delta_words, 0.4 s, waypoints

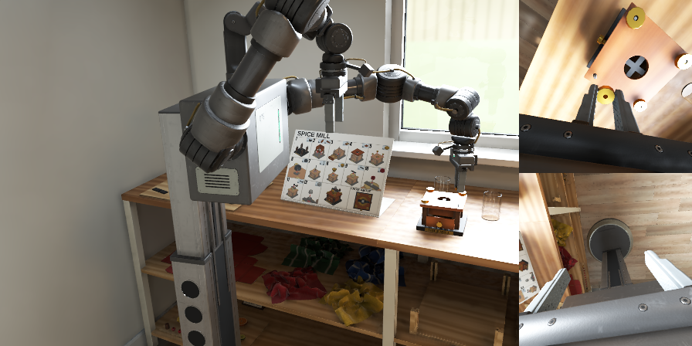R 175 287 1199, 0 100 0, -34 0 -94, 110. L 622 596 1471, 0 100 0, 11 0 99, 23. Base. Camera 755, -2 33 95, 100 6 0

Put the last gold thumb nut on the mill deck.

R right 0 L left 4 up 2 near 36 ccw 8 close 23 B500500500
